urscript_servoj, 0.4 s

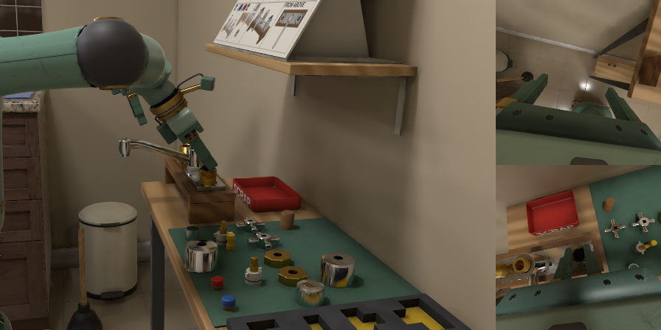R joints 116 41 -105 122 -147 89 61, 553 -149 111, 58 0 -82, 1 -100 0, 22. L joints 73 68 -48 129 113 -118 -87, 473 308 120, 34 0 -94, 0 -100 0, 110. Torso joints 227. Base. Camera 298 -1183 385, 30 92 -25, 95 -30 4
servoj([2.0292, 0.7075, -1.8366, 2.1229, -2.5634, 1.5547, 1.0642]) # right
rq_move(205) # right
servoj([1.2689, 1.1946, -0.8352, 2.2584, 1.9729, -2.0513, -1.5192]) # left
rq_move(0) # left
set_torso([0.227])
set_base([0.000, 0.000, 0.0000])

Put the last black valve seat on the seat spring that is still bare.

servoj([2.0302, 0.7103, -1.8360, 2.1235, -2.5614, 1.5544, 1.0616]) # right
rq_move(182) # right
servoj([1.2693, 1.1940, -0.8356, 2.2582, 1.9729, -2.0522, -1.5187]) # left
